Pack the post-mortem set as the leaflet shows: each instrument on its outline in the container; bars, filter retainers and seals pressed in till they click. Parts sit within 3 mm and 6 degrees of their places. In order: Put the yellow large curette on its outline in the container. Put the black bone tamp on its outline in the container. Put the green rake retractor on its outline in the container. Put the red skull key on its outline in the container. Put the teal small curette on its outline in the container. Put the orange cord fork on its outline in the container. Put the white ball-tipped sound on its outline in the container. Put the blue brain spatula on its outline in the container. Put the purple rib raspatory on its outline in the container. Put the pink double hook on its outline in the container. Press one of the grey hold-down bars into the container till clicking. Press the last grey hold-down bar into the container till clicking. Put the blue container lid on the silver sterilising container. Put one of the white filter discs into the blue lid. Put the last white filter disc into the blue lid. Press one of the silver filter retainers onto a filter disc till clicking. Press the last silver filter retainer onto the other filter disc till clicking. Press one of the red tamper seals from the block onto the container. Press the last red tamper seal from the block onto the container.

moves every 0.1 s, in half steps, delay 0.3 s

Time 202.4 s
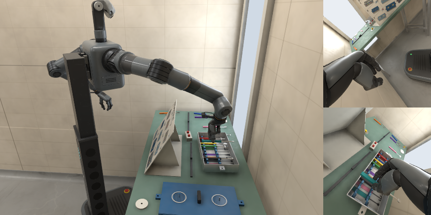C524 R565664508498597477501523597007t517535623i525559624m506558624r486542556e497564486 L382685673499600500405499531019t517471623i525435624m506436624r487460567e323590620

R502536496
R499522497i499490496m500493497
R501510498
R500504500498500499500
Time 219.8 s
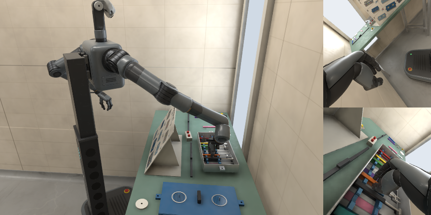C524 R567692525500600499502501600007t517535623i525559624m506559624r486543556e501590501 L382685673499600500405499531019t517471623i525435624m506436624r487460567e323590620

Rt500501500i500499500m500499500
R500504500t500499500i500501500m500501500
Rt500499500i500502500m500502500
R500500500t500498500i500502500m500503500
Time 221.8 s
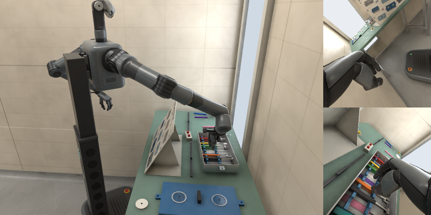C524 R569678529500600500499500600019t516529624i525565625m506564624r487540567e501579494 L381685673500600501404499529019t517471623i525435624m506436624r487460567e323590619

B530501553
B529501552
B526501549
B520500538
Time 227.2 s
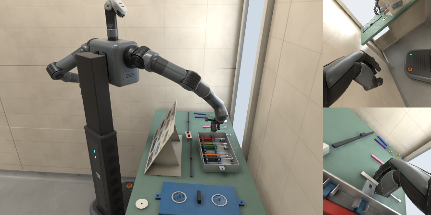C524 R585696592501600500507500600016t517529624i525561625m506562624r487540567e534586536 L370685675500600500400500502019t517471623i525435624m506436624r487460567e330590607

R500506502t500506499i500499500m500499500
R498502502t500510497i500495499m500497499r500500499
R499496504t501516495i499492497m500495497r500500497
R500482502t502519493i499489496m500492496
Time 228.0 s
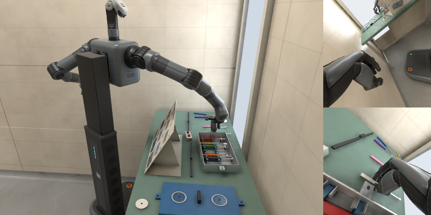C524 R585693592501600500507500600007t516534623i524557625m506558624r487540564e534583534 L371685675499600500400499501019t517471623i525435624m506436624r487460567e330590607

R500494500
R502498500r500501497
hold
hold
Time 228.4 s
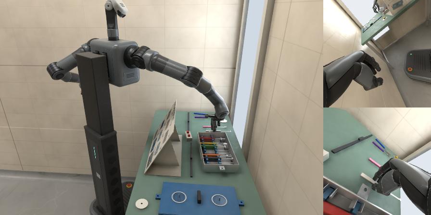C524 R585690592501600500506500600007t516534624i524557625m506558624r487540560e534580533 L371685675499600500400499501019t517471623i525435624m506436624r487460567e330590607

R497478492r500501499
R493456481
R486444454
R476446427e483436452
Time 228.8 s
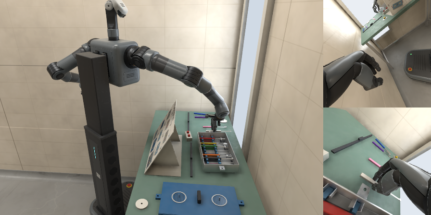C524 R584687591501600500506500600007t516534624i524557625m506558624r487542557e534578531 L371685675499600500400499501019t517471623i525435624m506436624r487460567e330590607

R469462403500500502500
R465480392
R464494388e460476447
R465500390e459488449
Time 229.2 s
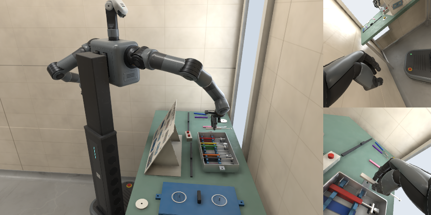C524 R580678577501600500507500600007t516534624i524557625m506557624r487542557e530565521 L371685675499600500400499501019t517471623i525435624m506436624r487460567e330590607

R465504394e461494455
R471504407e467498464
R478510426e474506471
R482516446e477520481
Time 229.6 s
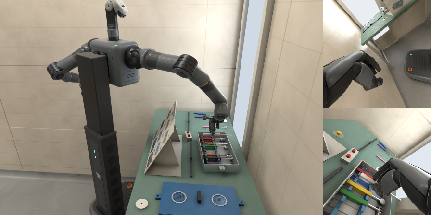C524 R572677551501600500506500600006t516534624i524557625m506557624r487542557e522561511 L371685675499600500400499501019t517471623i525435624m506436624r487460567e330590607

R489516467e482520484
R494514483
R499508494
R498506498
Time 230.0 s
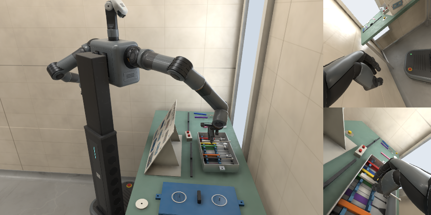C524 R568680541500600501506499600006t516534624i524557625m506557624r487542557e517564506 L371685675499600500400499501019t517471623i525435624m506436624r487460567e330590607

hold
hold
hold
R500504502e493512495
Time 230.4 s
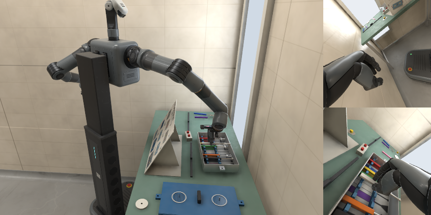C524 R568681541500600500506500600006t516534624i524557625m506557624r487542557e516565505 L371685675499600500400499501019t517471623i525435624m506436624r487460567e330590607

R499510504500498502500e489520493
R498524502t504518494i499488495m500493497r500501499e489536495
R500538502e488548498
R500536500e486544498
R500526500500500498500
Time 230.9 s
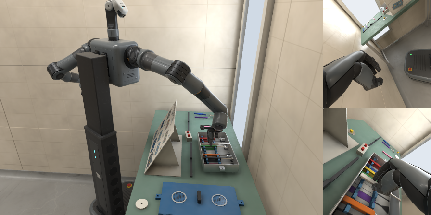C524 R568684541499600500505500600007t517534624i524557625m506557624r487542557e514570505 L371685675499600500400499501019t517471623i525435624m506436624r487460567e330590607

R500518500
R500512500
hold
R500502500
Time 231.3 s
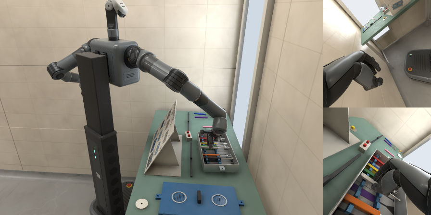C524 R568691541500600500505500600006t517534624i524557625m506557624r486543556e513577505 L371685675499600500400499501019t517471623i525435624m506436624r487460567e330590607

R500500500
hold
hold
R500500500t501509498i499494498m500497499
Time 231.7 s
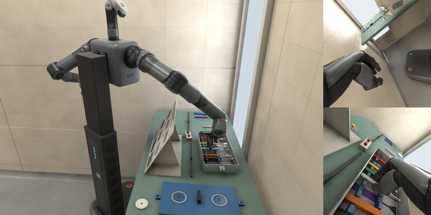C524 R568691541500600500505500600006t517534624i524557625m506557624r486543556e512578505 L371685675499600500400499501019t517471623i525435624m506436624r487460567e330590607

R500502500t499500500i500499500m500499500
Rt500499500i500501500m500501500
Rt500499500i500502500m500502500
Rt501499500i500503500m500503500
R500496500t501498499i500503500m500504500
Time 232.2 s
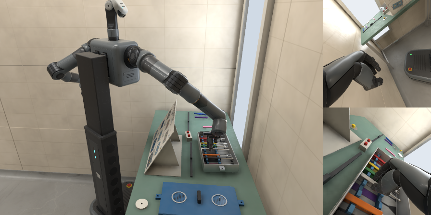C524 R568691541500600500505500600009t517531624i524557625m506557624r486543556e512579505 L371685675499600500400499501019t517471623i525435624m506436624r487460567e330590607

R500482502t500496500i501506500m500507501r500499504
R500466502t500498500m500506501r500497506
R500452500r500497507e492464485
R500448498m500501500r500499505e488466484
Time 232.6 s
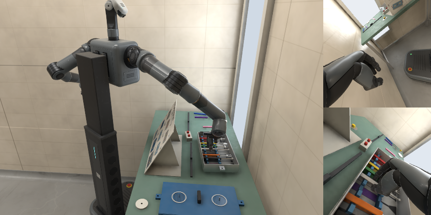C524 R568691541500600500505500600014t517530624i525560625m506561624r486543556e512577504 L371685675499600500400499501019t517471623i525435624m506436624r487460567e330590607

R498454498r500500504e488474486
R500466500
Rr500500502
R502496502
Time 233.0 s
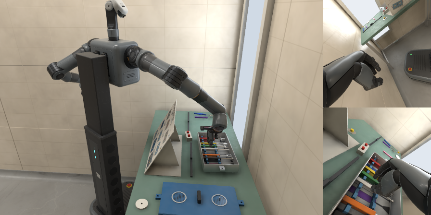C524 R568681541500600500505500600020t517528624i525565625m506565625r487540564e510569501 L371685675499600500400499501019t517471623i525435624m506436624r487460567e330590607

R500500500
hold
R499500504t500498500i500502500m500502500
R501500524t500493500i501508500m500508500
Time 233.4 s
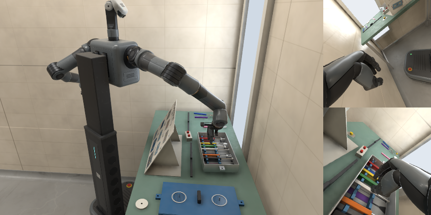C524 R568678541500600500505500600020t517528624i525565625m506565625r487540567e510568501 L371685675499600500400499501019t517471623i525435624m506436624r487460567e330590607

R503500548500502500500
R505500578
R506500600500504500500
R507500612500506500500
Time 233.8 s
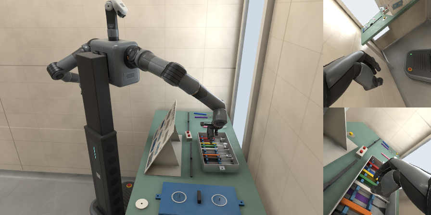C524 R568678546500600500506500600031t517523624i526571625m506571625r487540567e511568502 L371685675499600500400499501019t517471623i525435624m506436624r487460567e330590607

R506502616500506500500
R506502616500506500500
R506500614502506500500e540516543
R505502608502506498500e534518540
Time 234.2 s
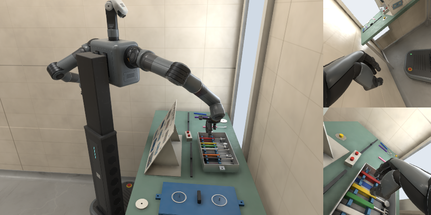C524 R569678569499600500509500600035t517521624i526573625m506573625r487540567e518570508 L371685675499600500400499501019t517471623i525435624m506436624r487460567e330590607

R506502604500506498500e530526540
R504504606500506500500
R505504608502508500500
R505506610502508500500
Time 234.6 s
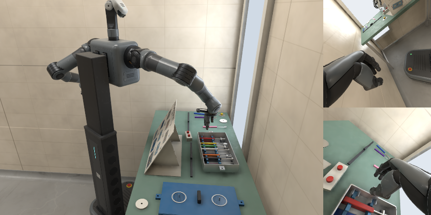C524 R571679593499600500514500599035t517521624i526573625m506573625r487540567e526574517 L371685675499600500400499501019t517471623i525435624m506436624r487460567e330590607

R506508614500508498500
R508510618500508498500
R508510618500508498500
R506512618500508500500
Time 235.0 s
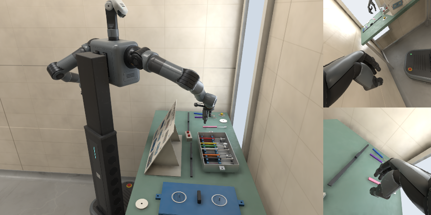C524 R572680614499600500518500598035t517521624i526573625m506573625r487540567e530586528 L371685675499600500400499501019t517471623i525435624m506436624r487460567e330590607

R506514618500508500500
R508516618500506498500
R508518616500506498500
R506522604
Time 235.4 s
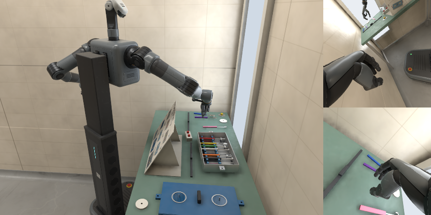C524 R573682640499600500524500597035t517521624i526573625m506573625r487540567e531599547 L371685675499600500400499501019t517471623i525435624m506436624r487460567e330590607

R504524590502504500500
R503526566
R504524542500502498500
R503520520
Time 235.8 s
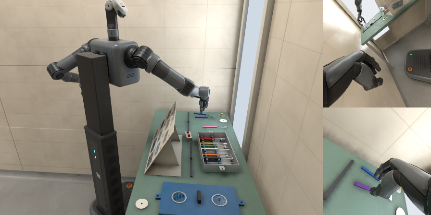C524 R575686665499600500527501596035t517521624i526573625m506573625r487540567e529605572 L371685675499600500400499501019t517471623i525435624m506436624r487460567e330590607

R501514510
hold
R502502502
R500502500
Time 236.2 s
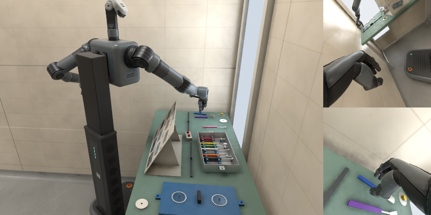C524 R575691673500600500528500596035t517521624i526573625m506573625r487540567e526605582 L371685675499600500400499501019t517471623i525435624m506436624r487460567e330590607

hold
hold
hold
R500512500t500508500i499495500m500495500
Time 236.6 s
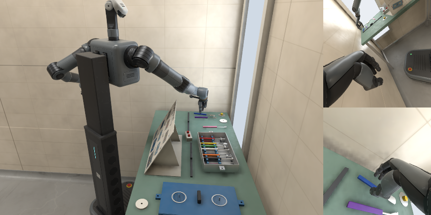C524 R575692674500600500528500596035t517521624i526573625m506573625r487540567e526605583 L371685675499600500400499501019t517471623i525435624m506436624r487460567e330590607

R500522500
R500524500t500507500i499494500m500495500
R500520500t500506500i499494500m500495500
R500514500t500505500i499494500m500495500
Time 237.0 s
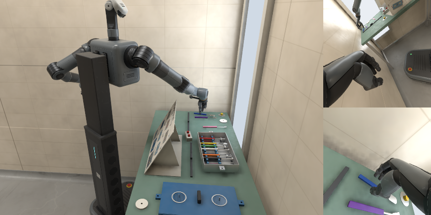C524 R575694673500600500528500596026t517527624i526569625m506569625r487540567e525606585 L371685675499600500400499501019t517471623i525435624m506436624r487460567e330590607

R500508500t500505500i499494500m500495500
Rt500506500i499494500m500495500
R500506498t500505499i499495500m500495500
Ri500498500m500495500
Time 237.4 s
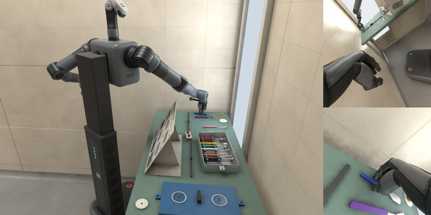C524 R575697674500600500528500596014t517532624i525562625m506564625r487540567e523606588 L371685675499600500400499501019t517471623i525435624m506436624r487460567e330590607

R502504500t501509497i500496498m500498498r500500499
Rt502516495i499493497m500496497r500500497
R500502500t502520493i499491496m500494496
R500496500i499490497m500493497r500500497
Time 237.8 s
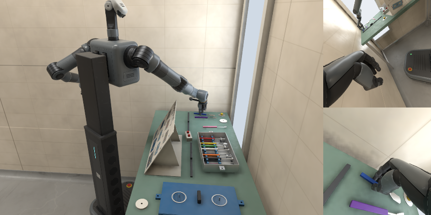C524 R575697673500600500528500596008t517534624i525559625m506560624r487540566e523606588 L371685675499600500400499501019t517471623i525435624m506436624r487460567e330590607

R500488500r500500497
R502478500r500500497
R500472498i499490496r500500497
R500472498
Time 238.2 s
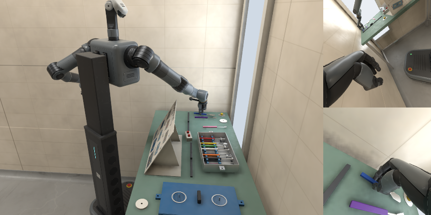C524 R575695674500600500528500596007t516536623i525559625m506560624r487540562e524606586 L371685676499600500400499501019t517471623i525435624m506436624r487460567e330590607

R500478500r500501497
R500488500
R498496500500500502500
Rr500501499
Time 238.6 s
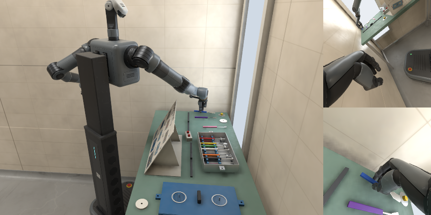C524 R575690673500600500528500596007t516536623i525559625m506560624r487541559e526605582 L371685675499600500400499501019t517471623i525435624m506436624r487460567e330590607

hold
hold
R500484488
R498470470e521490445
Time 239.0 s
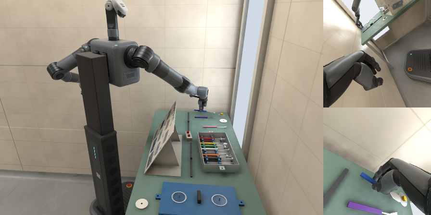C524 R575690673499600500528500596007t516536623i525559625m506560624r487542557e526605581 L371685675499600500400499501019t517471623i525435624m506436624r487460567e330590607

R498464438500498500500
R496466410500496500500
R495470390500494500500
R492476380500492502500
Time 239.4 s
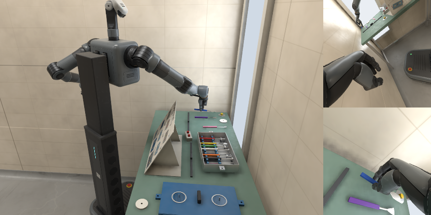C524 R575685667500600500528500596007t516536623i525559625m506560624r487542557e530604570 L371685676499600500400499501019t517471623i525435624m506436624r487460567e330590607

R491482376500490502500t504518494r500501499
R493486378500490502500
R493490378500490502500
R493492376500490502500
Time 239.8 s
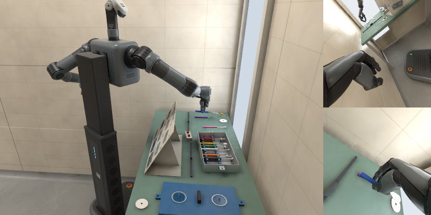C524 R573679642500600500522500597007t516536624i525559625m506560624r487542557e532597545 L371685675499600500400499501019t517471623i525435624m506436624r487460567e330590607

R493496376498490502500
R495498376498490502500
R494500380500490500500
R496500385500492500500
